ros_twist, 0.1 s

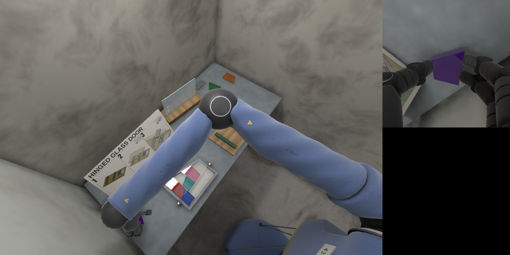R 716 280 43, 3 8 -100, -70 72 3, 41, tips 0 -31 176, 15 33 178, -15 32 178. Base. Camera 465 131 990, 34 -35 -88, -77 -64 -4

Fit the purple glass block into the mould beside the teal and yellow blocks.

twist: {linear: {x: -0.025, y: -0.189, z: 0.158}, angular: {x: 0.01, y: -0.02, z: -0.50}}
gripper: {position: 0.026}
thumb: {thumb_x: 0.000, thumb_y: 0.000, thumb_z: 0.000}
index: {index_x: 0.000, index_y: 0.000, index_z: 0.000}
middle: {middle_x: 0.000, middle_y: 0.000, middle_z: 0.000}
cmd_vel: {linear: {x: 0.000, y: 0.000}, angular: {z: 0.00}}
